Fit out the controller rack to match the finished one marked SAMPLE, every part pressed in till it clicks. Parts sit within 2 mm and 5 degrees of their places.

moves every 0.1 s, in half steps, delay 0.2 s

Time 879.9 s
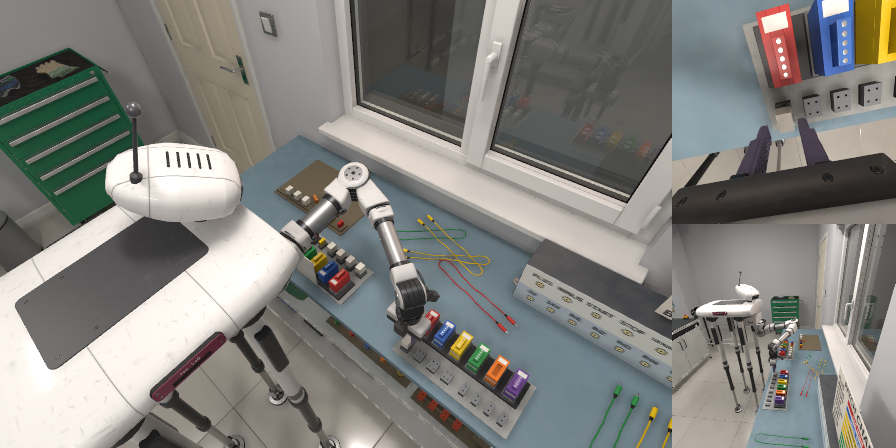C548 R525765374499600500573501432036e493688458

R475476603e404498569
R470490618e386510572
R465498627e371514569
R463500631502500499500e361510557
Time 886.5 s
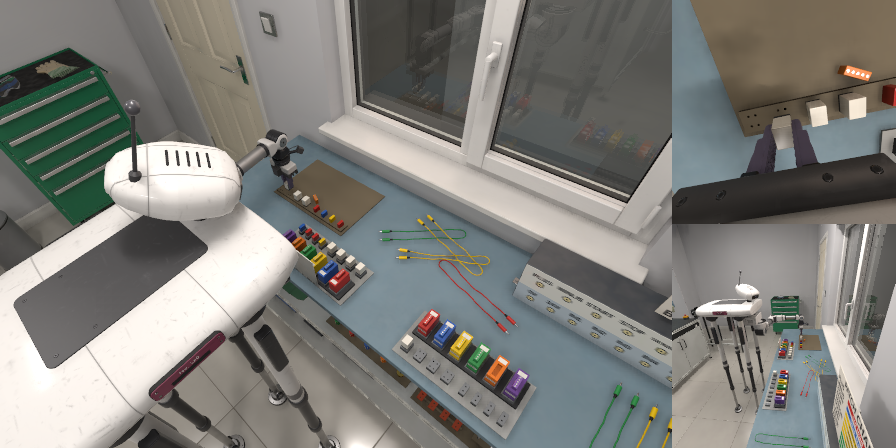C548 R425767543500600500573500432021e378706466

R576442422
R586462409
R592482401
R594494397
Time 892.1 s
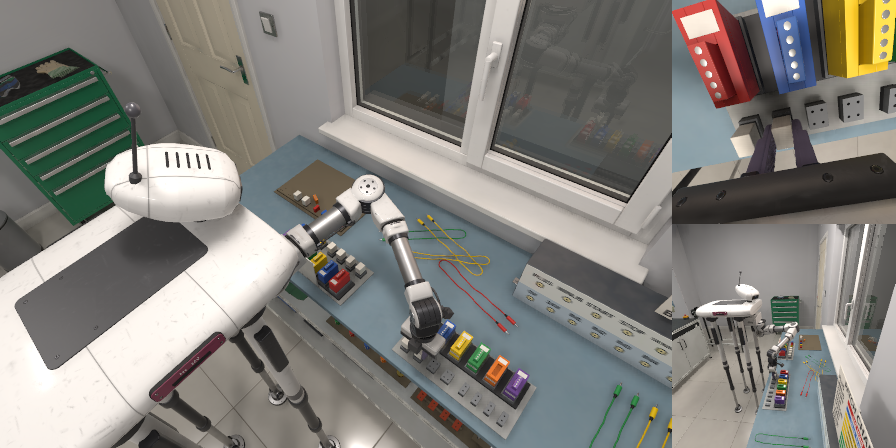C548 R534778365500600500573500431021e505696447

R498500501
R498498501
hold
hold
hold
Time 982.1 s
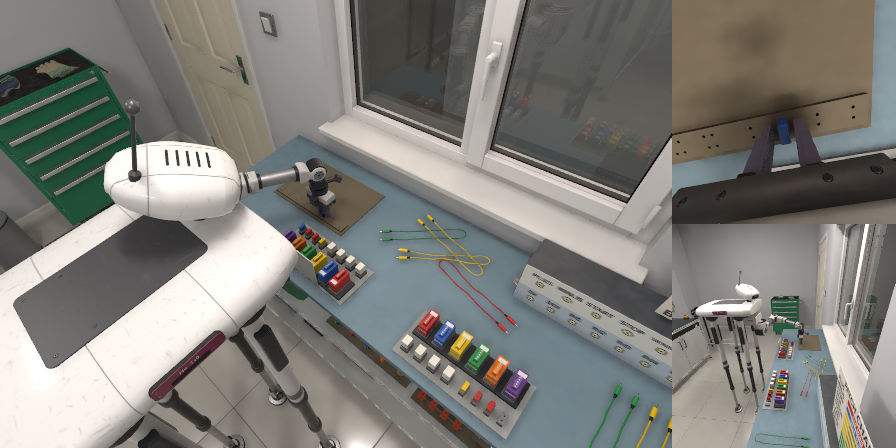C548 R460782510500600500573500431026e382708468

hold
hold
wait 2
R500494500
R500484500
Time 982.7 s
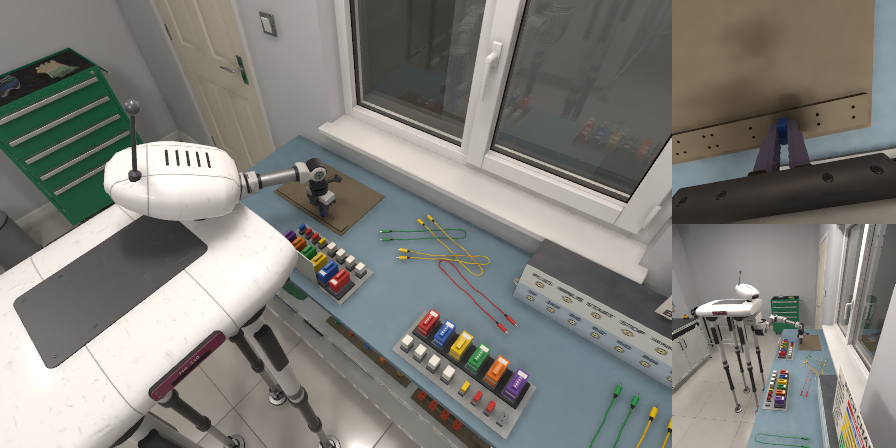C548 R460782510500600500573500431011e382708468

R502464496
R505444491
R514426476
R525416458
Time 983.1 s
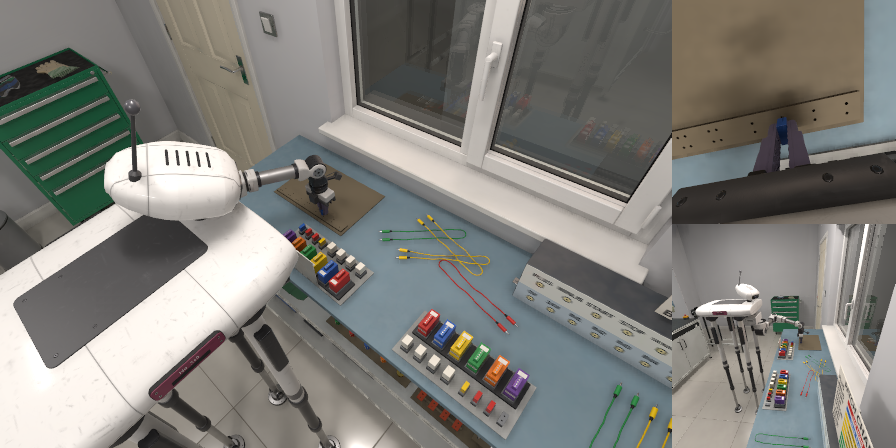C548 R461775509500600500573500431011e381704468

R541414433
R554422412e518462506
R564442396
R569462389
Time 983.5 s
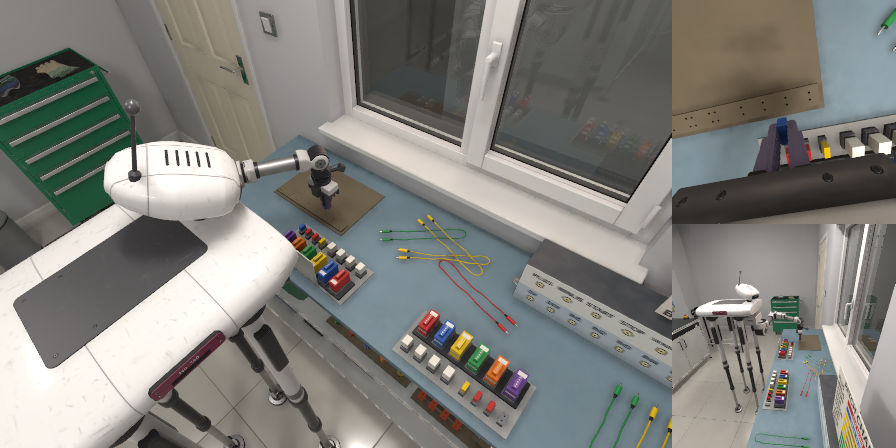C548 R469757497500600501573501431011e383695468

R573480384
R573492381
R573500381
R573500384
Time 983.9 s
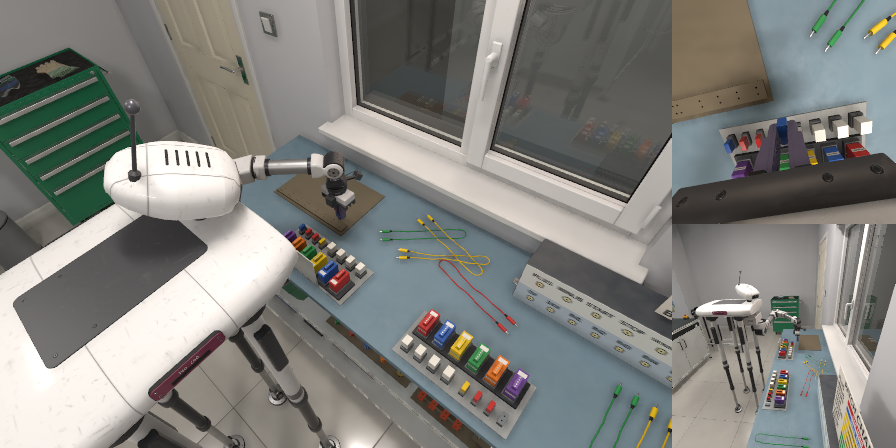C548 R484752473499600501573501431011e394689472

R573500384
R573500384
R573502384e623488521
R572502382
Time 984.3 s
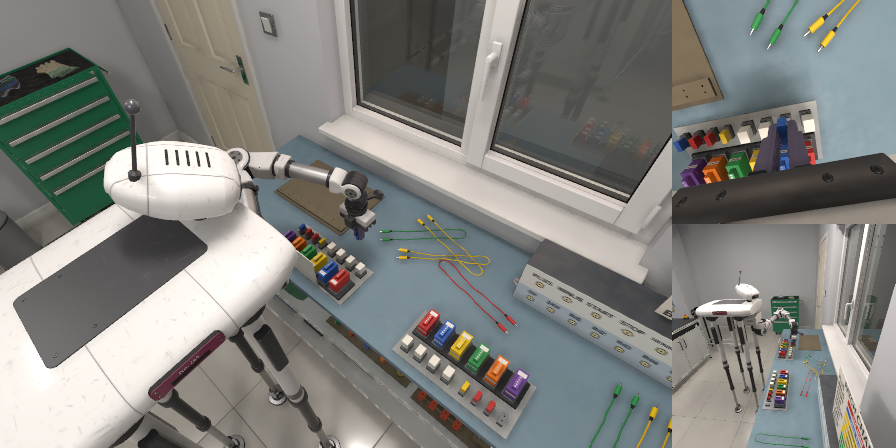C548 R499752449499600501573501431011e414685479

R573500381497500500500
R573498384
R573500384
R573500384
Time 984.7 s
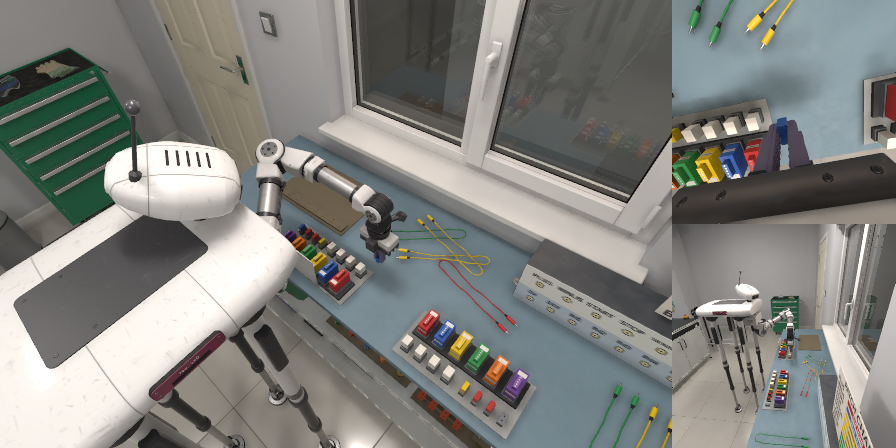C548 R514752425499600500573501431011e443681479

R573500384e640496453
R573500384e634502442
R573500384
R573500384
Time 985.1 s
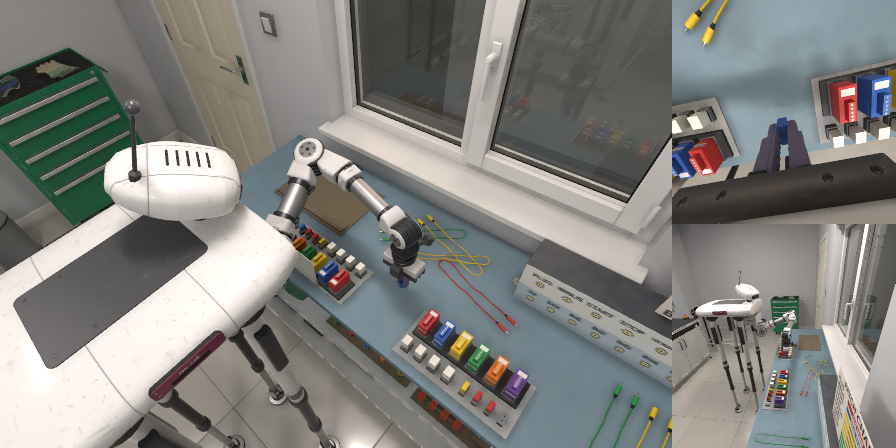C548 R530752401499600501573501431011e473680469

R573498384
R573500384
R576500384
R576500384
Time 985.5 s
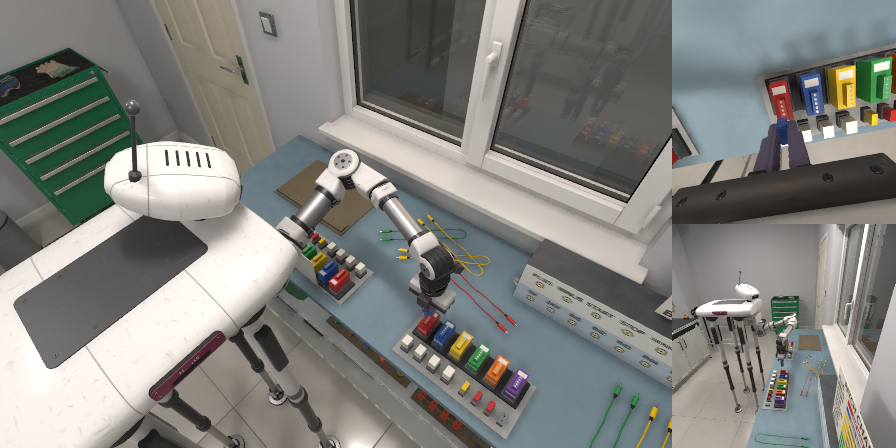C548 R545752377499600501573501431011e496680451

R574498385
R574500385
R574506385
R574518385499500498500
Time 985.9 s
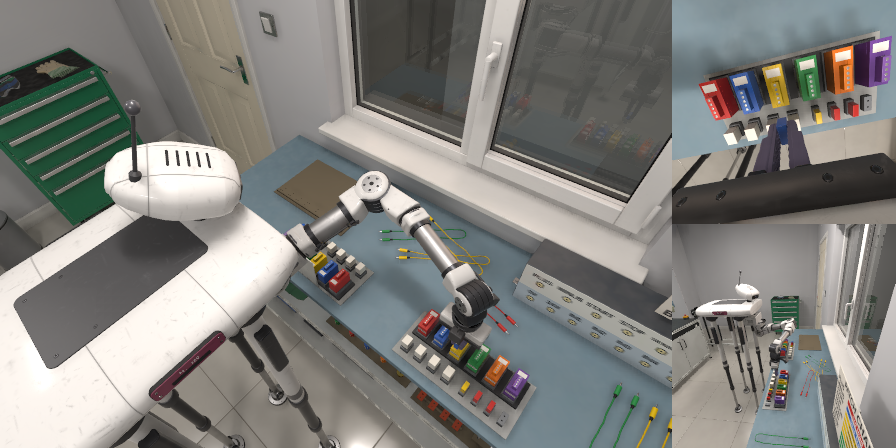C548 R560752353499600501573501431011e513683428

R572540392
R567562402
R555578422
R541582443
